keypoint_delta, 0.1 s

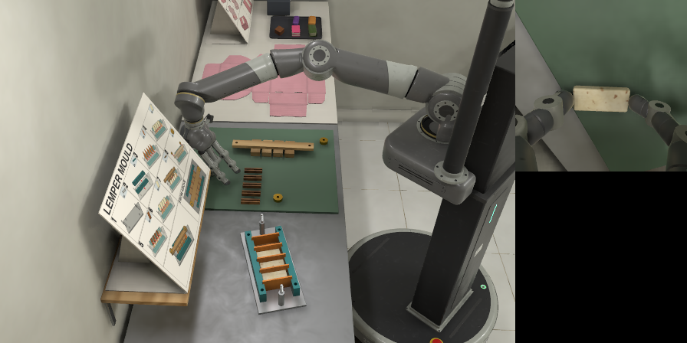R -211 1235 1367, 2 100 -1, 88 -2 -47, 64, tips 0 -44 176, 30 121 161, 0 43 178, -30 117 163. Base. Camera 1269, -1 68 74, 100 2 0

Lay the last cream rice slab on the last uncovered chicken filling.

R500499500514500492486500507t500505499i500492506m500494499r500496503 B500500500
